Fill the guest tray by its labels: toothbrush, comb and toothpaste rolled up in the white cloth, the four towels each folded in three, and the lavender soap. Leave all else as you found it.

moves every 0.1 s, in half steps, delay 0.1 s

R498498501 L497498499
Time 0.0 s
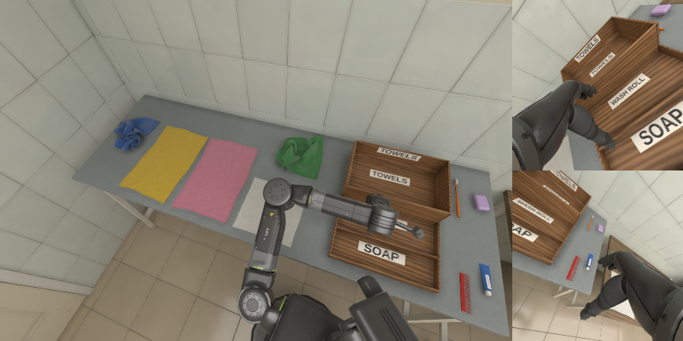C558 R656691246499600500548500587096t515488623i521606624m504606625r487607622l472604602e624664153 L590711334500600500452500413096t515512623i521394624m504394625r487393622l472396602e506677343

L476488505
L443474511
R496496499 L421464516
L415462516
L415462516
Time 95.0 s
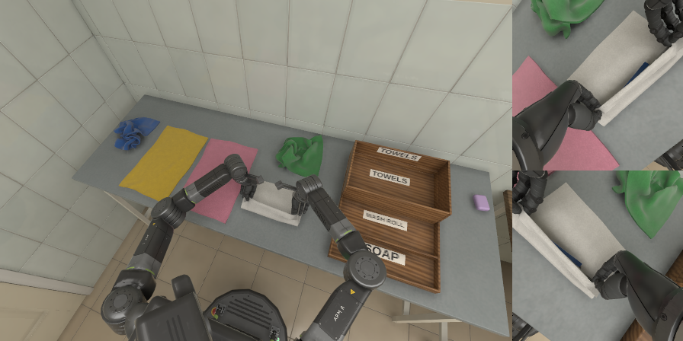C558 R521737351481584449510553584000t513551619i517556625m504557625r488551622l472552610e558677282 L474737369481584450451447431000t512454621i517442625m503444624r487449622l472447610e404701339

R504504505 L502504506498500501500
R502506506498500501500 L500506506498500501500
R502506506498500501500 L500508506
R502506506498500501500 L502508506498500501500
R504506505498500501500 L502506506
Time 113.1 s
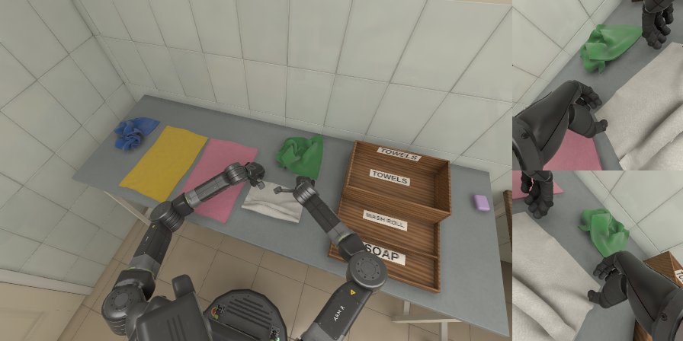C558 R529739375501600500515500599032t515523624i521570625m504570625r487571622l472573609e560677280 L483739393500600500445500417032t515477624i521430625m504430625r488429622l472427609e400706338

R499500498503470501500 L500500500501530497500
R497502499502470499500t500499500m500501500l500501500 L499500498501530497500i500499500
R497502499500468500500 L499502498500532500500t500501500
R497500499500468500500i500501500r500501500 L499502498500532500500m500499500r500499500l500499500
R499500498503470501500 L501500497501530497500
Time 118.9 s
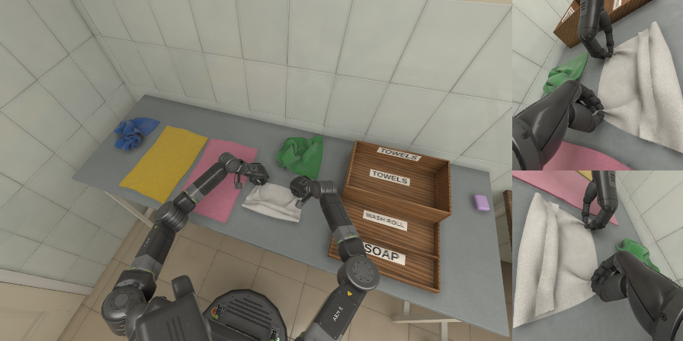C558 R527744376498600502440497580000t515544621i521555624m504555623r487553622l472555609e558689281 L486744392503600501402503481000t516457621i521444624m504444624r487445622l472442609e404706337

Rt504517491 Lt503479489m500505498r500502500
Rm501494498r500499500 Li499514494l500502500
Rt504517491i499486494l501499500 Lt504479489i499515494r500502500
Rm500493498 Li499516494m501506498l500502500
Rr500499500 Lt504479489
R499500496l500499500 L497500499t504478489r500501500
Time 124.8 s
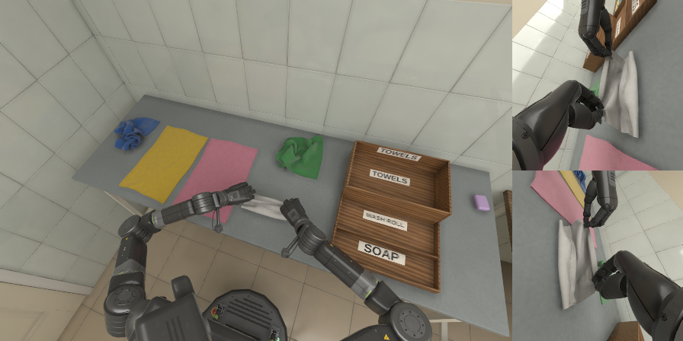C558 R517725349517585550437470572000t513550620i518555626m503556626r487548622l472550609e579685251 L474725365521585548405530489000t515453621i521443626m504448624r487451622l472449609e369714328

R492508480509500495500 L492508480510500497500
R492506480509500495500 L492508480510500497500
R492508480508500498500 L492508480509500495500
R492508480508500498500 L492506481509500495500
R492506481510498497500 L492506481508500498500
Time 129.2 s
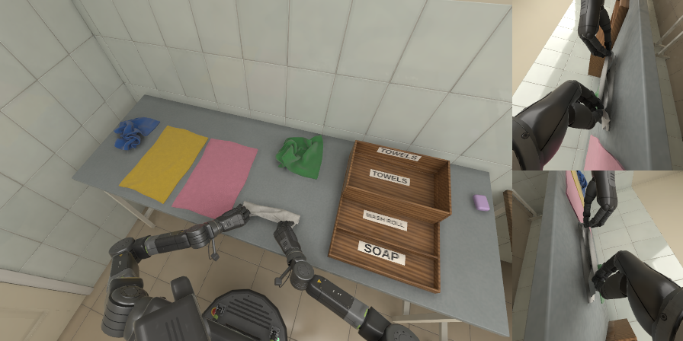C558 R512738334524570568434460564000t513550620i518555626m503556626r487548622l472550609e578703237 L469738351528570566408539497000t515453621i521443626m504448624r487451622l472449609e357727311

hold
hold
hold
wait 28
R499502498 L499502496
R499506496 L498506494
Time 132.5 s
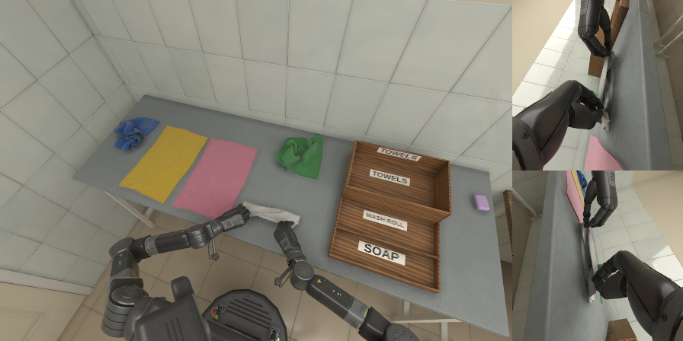C558 R512738334524570568434460564000t513550620i518555626m503556626r487548622l472550609e578703237 L469738351528570566408539497000t515453621i521443626m504448624r487451622l472449609e357727311

R496508495 L496508495
R496508495 L496508495
R496506495 L496508495
R498508494 L498508494
R498508494 L499506496
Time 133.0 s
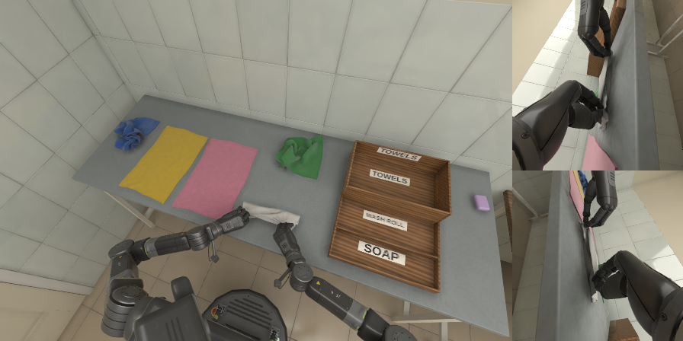C558 R511740333524569568434460563000t513550620i518555626m503556626r487548622l472550609e578705237 L468740350528570566408539497000t515453621i521443626m504448624r487451622l472449609e356728309

R499506496 L499506496
R499506498 L499506496
R499506498 L499506498
R499506498 L497506499
R497506499 L497506499
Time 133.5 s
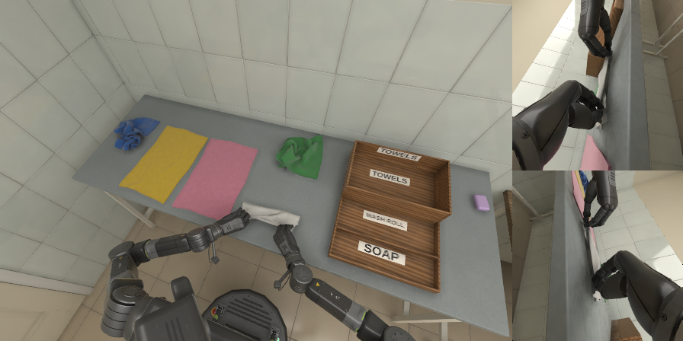C558 R511742332524570568434460564000t513550620i518555626m503556626r487548622l472550609e578706236 L468742349528570566408539497000t515453621i521443626m504448624r487451622l472449609e356729308

hold
hold
hold
R499498498
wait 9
R500498500t505517491i501482492m501490495r500501500l500502500 Lt504480489i499518492m501506497r500499500l500499500
R500496500t504506498i501489496m501494497r500504500l500504500 Lt502491496i499511496m501502499r500496500l500496500
Rt503487503i502503499m501504499r500512500l500512500 Lt500510502i500498499m500492501r500488500l500489500
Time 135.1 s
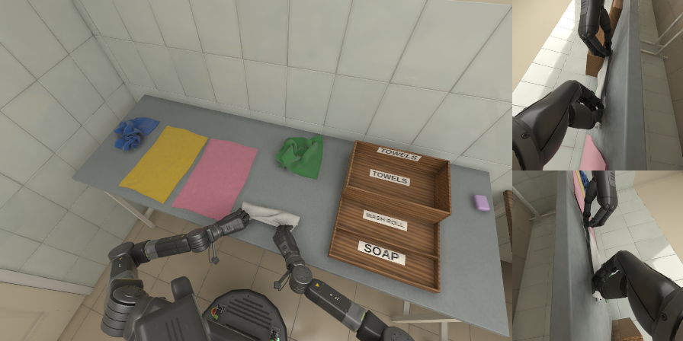C558 R511743332524570568434460564000t513550620i518555626m503556626r487548622l472551609e577707236 L468743349528570566408539497000t516453621i522443626m504447624r487451622l472448609e355730307

R502496499t502487504i503502500m501501499r500507500l499507500 L498496501t499511503i499499500m500495501r500493500l500494500
Rt502480504i501508500m500508499r500510500l500510500 L496496501t500518503i499493500m500489501r500490500l500493500
R503498497t501490502i501504500m500503500r500503500l501504500 Lt500509502i500497500m500497500r500497500
Rt500491501i500507500m500507500r500508500l500508500 L496498499t500509501i500493500m500493500r500492500l500492500
R501496497t500499500i500502500m500502501r500503500l500503500 L496496499t500501500i500498500m500499500r500497500l500496500
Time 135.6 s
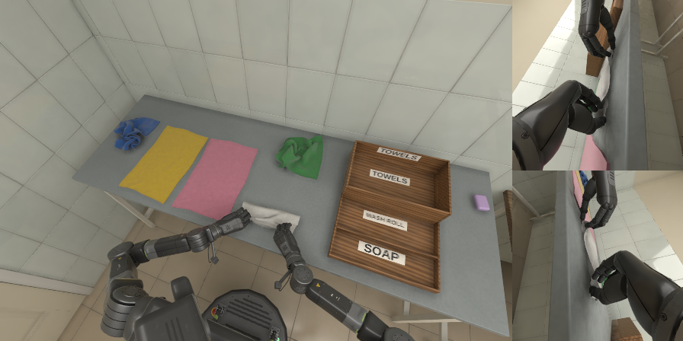C558 R512743332524569568434460563014t515532624i521561625m504562625r487561622l472564609e578706235 L467742349528570566408539497016t515469625i521438625m504438625r487438622l472437609e355729307

R502490499498500501500t500494500i500507500m500507500r500508500l500507500 L496490499498500501500t500506500i500493500m500493500r500492500l500492500
R502484499496500501500t500498500i500502500m500502500r500502500l501502500 L498484501496500501500t500501500i500499500m500499500r500498500l501498500
R501480497494500502500t500493500i500507500m500506500r500507500l501507500 L497480499494500502500t500506500i500494500m500494500r500494500l501493500
R501480496494500502500t500498500i500502500m500501500r500502500l500502500 L497480499494500502500t500502500i500499500m500499500r500499500l500498500
R501478497494500502500t500495500i500505500m500505500r500505500l500505500 L496478499494500502500t500505500i500496500m500496500r500496500l500496500
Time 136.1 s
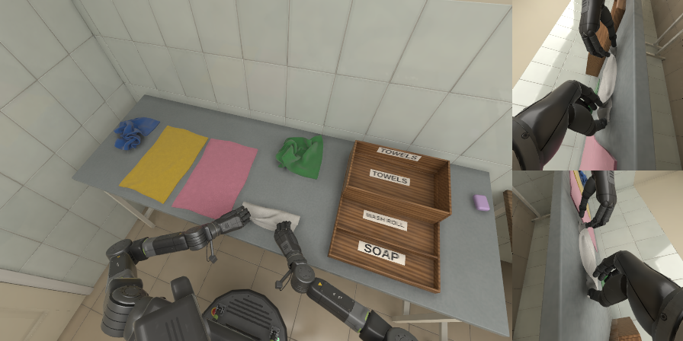C558 R512739331523572566434462565028t515525624i521569625m504568625r487569622l473571609e579703235 L467739349527572564408538496029t515475625i521431625m504431625r487431622l473428609e355726310

R501478497494500502500t500498500i500502500m500502500r500501500l500501500 L496478499494500502500t500502500i500499500m500499500r500499500l500499500
R501478497494500502500t500497500i500503500m500503500r500503500l500503500 L496478499494500502500t500503500i500497500m500497500r500497500l500497500
R501480497494500502500 L497482499494500502500
L500488500
L500494500
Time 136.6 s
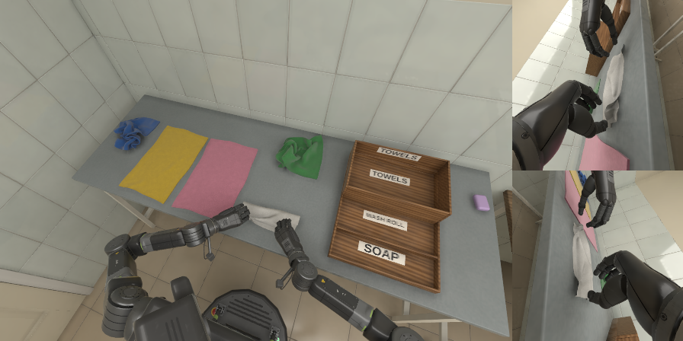C558 R513735331522575562435464567034t515522624i521572625m504571625r487572622l472574609e580699236 L466735349526576560407537494035t515478625i521428625m504428625r487428622l472426609e355723313

R500498500
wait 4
R500498500
hold
hold
R504490505492510507500t500498500i500501500m500501500r500501500l500501500 L498490507490494503500t500501500i500499500m500499500r500499500l500499500
R508482512485518513500i500502500m500502500r500502500l500502500e500480527 L496482514480486504500t500502500i500498500m500498500r500498500l500498500
R510478513482520516500t500498500 L497478518476484503500
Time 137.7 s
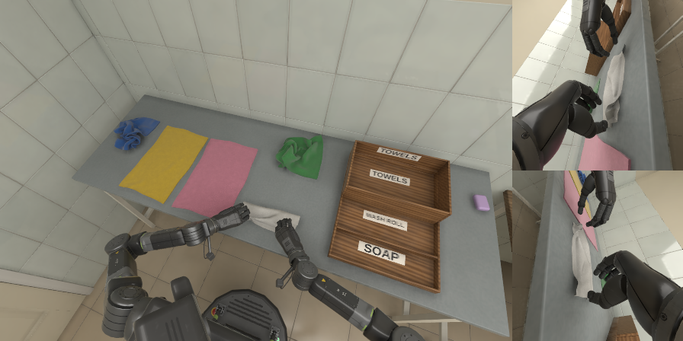C558 R513733332522578558439464571035t515522624i521572625m504572625r487573622l472575609e580697239 L466733350523578557407535490036t515478625i521428625m504428625r487427622l472425609e357722316

R512480513479522515500t500498500i500502500m500502500r500502500l500502500 L497480518476484503500t500502500i500498500m500498500r500498500l500498500
R512478511479522515500 L497478518476484503500t500502500
R510478512481522514500t500498500i500502500m500502500r500502500l500502500 L495478518476484503500t500502500i500498500m500498500r500498500l500498500
R510478512481522514500 L495478518476484503500
R512478513481522514500t500498500i500502500m500502500l500502500 L495478518476484505500t500502500i500498500m500498500r500498500l500498500
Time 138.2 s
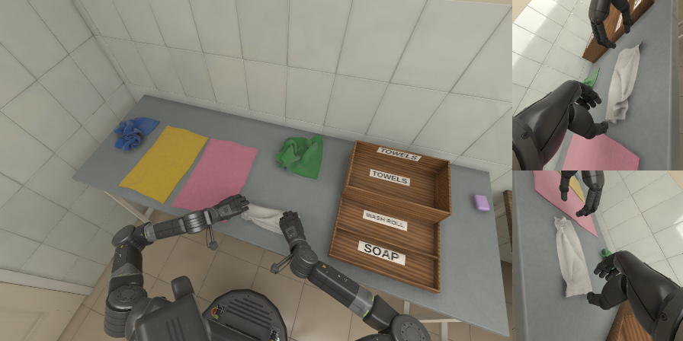C558 R516729335520590539459472587041t514519624i521575625m504575625r487576622l472578609e579692246 L464729354514590541409528469041t515481625i521425625m504425625r487424622l472422609e363719323

R512478513482522516500 L497478516476484505500
R512480511482522516500t501498500i500502500m500502500r500502500l500502500 L497478516476484503500t501502500i500498500m500498500r500498500l500498500
R512478511481520514500i500501500 L495478516476484503500i500499500
R512478511481520514500t500498500i500502500m500502500l500502500 L495478518478484503500t500502500i500498500m500498500r500498500l500498500
R512480511481522514500t500498500 L495480518478484505500t500502500i500499500
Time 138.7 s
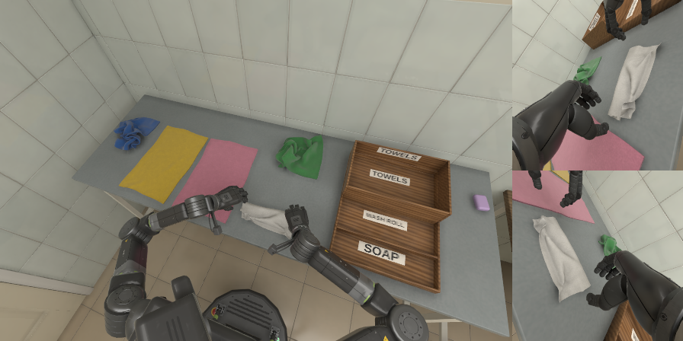C558 R520724337512597519481484597045t515517624i521577625m504577625r487578622l472580609e578688252 L463724358505598521414515451046t515483625i521423625m504422625r487422622l472420609e370714329

R512480511479522515500t500498500i500502500m500502500r500502500l500502500 L495480516476484505500t500502500i500498500m500498500r500498500l500498500
R512478511482522516500t500498500 L495480516476484503500t500502500l500499500
R512480511483520514500 L497480516478486503500
R508488506488512508500 L497486509486490502500
L499492503496496501500
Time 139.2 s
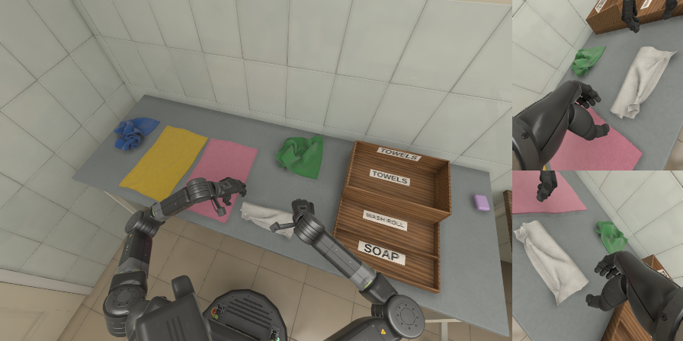C558 R523720340501600500501500600050t515514624i521579625m504579625r487580622l472582609e576685258 L462719363501600501422501438050t515486625i521421625m504420625r487420622l472418609e376710333

L499498498
R499496496502500499500
hold
R497498499t500498500i500502500m500501500r501502500l500502500 L494498500t500501500i500499500m500499500r500499500l500499500
R489502505500504500500 L464494511500496500500
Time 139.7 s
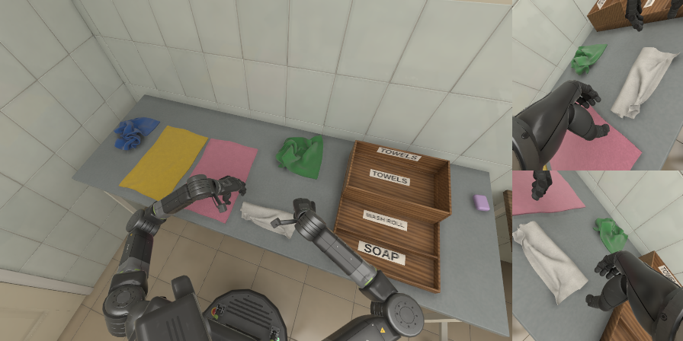C558 R523719340500600500502500600050t515514624i521579625m504580625r487580622l472582609e576685258 L462719363500600500422500437050t515486625i521421625m504420625r487420622l472418609e376710333

R482502510500506500500t500498500i500502500m500502500r500502500 L431488521500492500500t500502500i500498500m500498500r500498500l500498500e441484487
R478502511500508500500t500498500i500502500m500502500r500502500l500501500 L414484527500490500500
R476502512500508500500t500498500i500502500m500503500r500502500l500502500e487494525 L412482525500490500500t500502500i500498500m500498500r500498500l500498500
R478502511500508500500t500497500i500503500m500503500r500503500l501503500 L413484525500492500500
R480502510502506499500 L414484527500492500500t500502500i500498500m500498500r500498500l500498500
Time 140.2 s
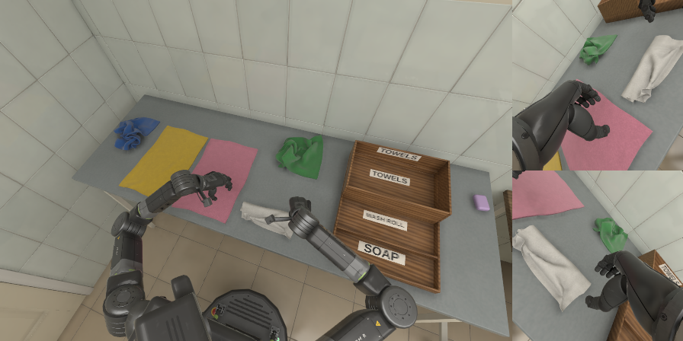C558 R518720343500600500508500600056t515511624i521582625m504583625r488583622l472585609e572684264 L443716369500600500427500431055t515488625i521418625m504418625r487418622l472415609e360706328

R480502510502506499500t500497500i500503500m500503500r500503500l500502500 L416484526500490500500
R480504510500508500500 L416484526500490500500t500502500i500498500m500498500r500498500l500498500
R480504510500508500500t500497500i500503500m500503500r500503500l500502500 L418484526500490500500
R476506512500508500500 L416484526500490500500
R464514518500510500500 L419486523500490500500
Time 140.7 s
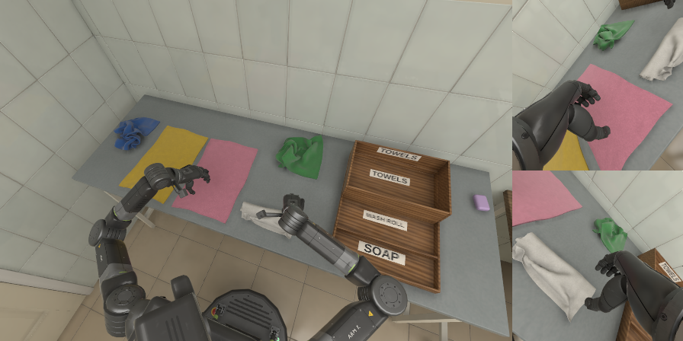C558 R513722346500600500514500599064t515508624i521586625m504586625r488587622l472589609e568685270 L421713376501600500433500425059t515490625i521416625m504416625r487415622l472413609e346701319

R450524522500512500500 L424488519501488502500
R443528524500514500500 L426490519501488502500
R443528524500514500500 L426490519500488500500
R443530524500514500500l500501500e446512548 L424490517500486500500
R448528522500514500500e447508544 L431490515500488500500
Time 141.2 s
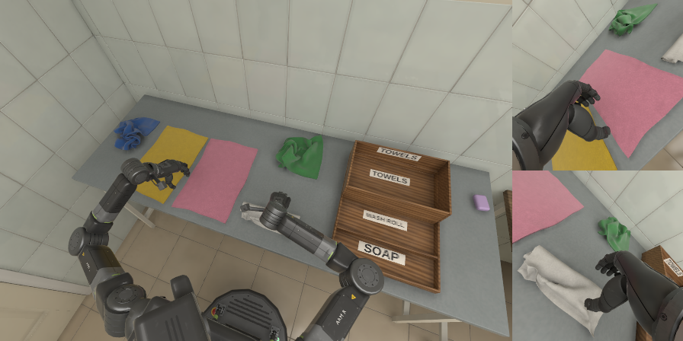C558 R500728352500600500525500597065t515507624i521587625m504587625r488588622l473589609e558689281 L402710382500600500441500419060t515490625i521416625m504416625r487415622l472413609e337696313

R469514514 L459492509
hold
L503496497501498502500
R503498497
hold
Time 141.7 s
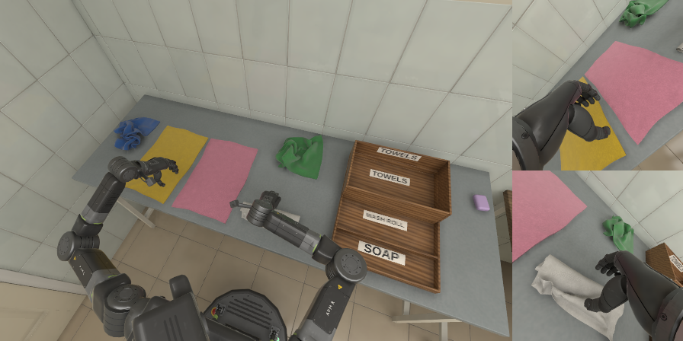C558 R493732355500600499531501595065t515507624i521587625m504587625r488588622l472590609e551690286 L392709384500600500446500416060t515490625i521416625m504416625r487415622l472413609e334693309

L499498498
hold
hold
R501496496
hold
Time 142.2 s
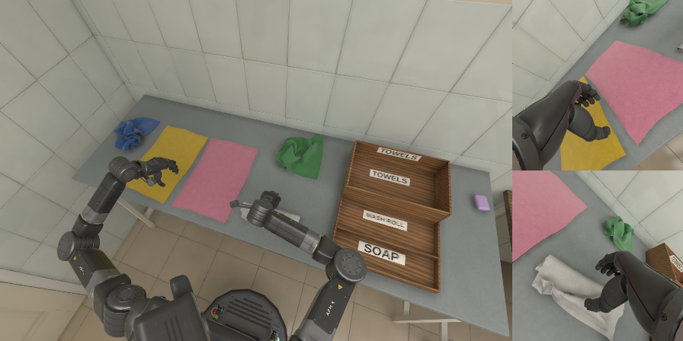C558 R493732355500600499531501595065t515507624i521587625m504587625r488588622l472590609e551690286 L392709384500600500446500416060t515490625i521416625m504416625r487415622l472413609e334693309

hold
R501498497
hold
R501504497
R501516497
R501524497
R501524497
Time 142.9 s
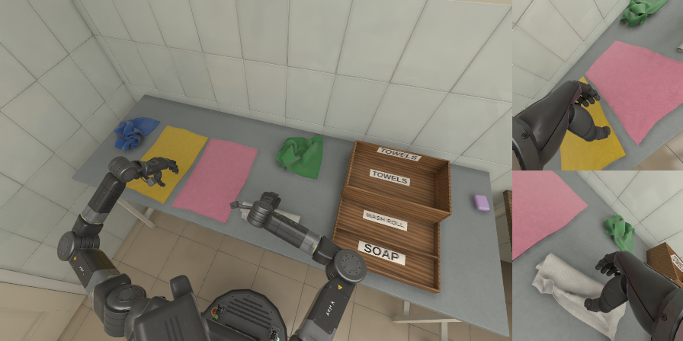C558 R493735355500600499530500595065t515507624i521587625m504587625r488588622l472590609e551692286 L392709384500600500446500416060t515490625i521416625m504416625r487415622l472413609e334693309

R501524497
R501526497
R501526497
R501524497
R501518497
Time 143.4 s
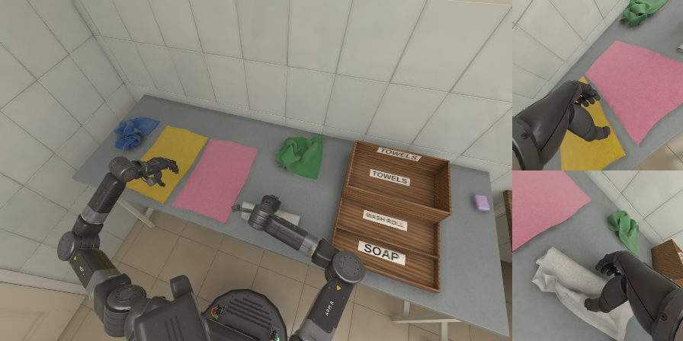C558 R493742355500600499531501595065t515507624i521587625m504587625r488588622l472590609e551696285 L392709384500600500446500416060t515490625i521416625m504416625r487415622l472413609e334693309

hold
hold
hold
Rt500502500i500499500r500495500l500495500
R502498499t501507500i500497500m500498500r500494500l500494500
Rt500505500i500495500m500495500r500496500l500497500
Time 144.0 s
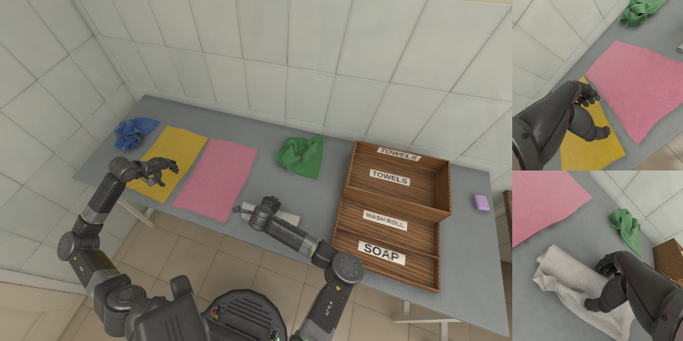C558 R493743355500600499531500595063t515508624i521586625m504587625r488584622l473585609e551696285 L392709384500600500446500416060t515490625i521416625m504416625r487415622l472413609e334693309

R503498501t500504500i500498500m500498500r500497500l500498500
Rt500501500i500498500m500498500l500498500
Rt500499500m500499500r500497500l500497500
Rt500504500i500497500m500498500r500496500l500497500
Rt500502500i500498500m500498500r500498500
Rt500505500i500495500m500495500r500495500l500495500
